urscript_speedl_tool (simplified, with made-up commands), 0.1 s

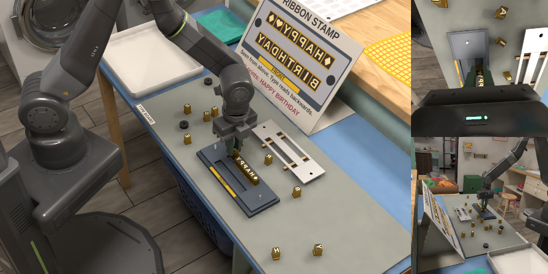R 68 1000 913, 0 100 0, 85 0 53, 15. Base. Camera 1072, -1 72 69, 100 1 0

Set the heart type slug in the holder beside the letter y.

speedl(in_tool([0.000, 0.000, 0.006, 0.00, 0.00, 0.00]), a=5)
rq_move(255)
set_base([0.000, 0.000, 0.00])
